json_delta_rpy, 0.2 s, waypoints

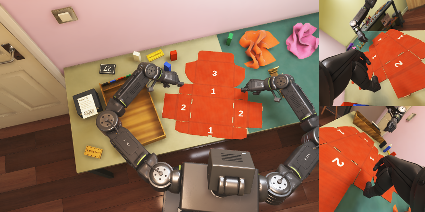R 552 -179 63, 1 14 -99, 6 99 14, 23, tips 14 15 90, 13 64 91, 5 37 62, -8 34 56, -18 33 50. L 527 201 132, 0 -14 -99, -8 99 -13, 23, tips 14 -15 90, 13 -64 91, 5 -37 62, -8 -34 55, -18 -33 50. Base. Camera 0 159 1448, 30 7 -95, 10 -99 -5

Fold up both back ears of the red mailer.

{"right": {"position": {"x": 1.3, "y": -1.2, "z": -12.9}, "thumb": {"thumb_x": -0.1, "thumb_y": -0.2, "thumb_z": 0.0}, "index": {"index_x": -0.4, "index_y": 0.1, "index_z": 0.0}, "middle": {"middle_x": 0.0, "middle_y": 0.0, "middle_z": 0.1}, "ring": {"ring_x": 0.0, "ring_y": 0.0, "ring_z": 0.1}, "little": {"little_x": 0.1, "little_y": 0.0, "little_z": 0.1}}, "left": {"position": {"x": 29.4, "y": -35.2, "z": -42.8}, "rotation": {"roll": -0.2, "pitch": -0.8, "yaw": -3.5}, "thumb": {"thumb_x": -0.1, "thumb_y": 0.2, "thumb_z": 0.1}, "index": {"index_x": -0.4, "index_y": -0.1, "index_z": 0.0}, "middle": {"middle_x": 0.0, "middle_y": 0.0, "middle_z": 0.1}, "ring": {"ring_x": 0.0, "ring_y": 0.0, "ring_z": 0.1}, "little": {"little_x": 0.2, "little_y": 0.0, "little_z": 0.1}}, "base": {"forward": -0.1, "left": 0.1, "turn_left": 0.0}}
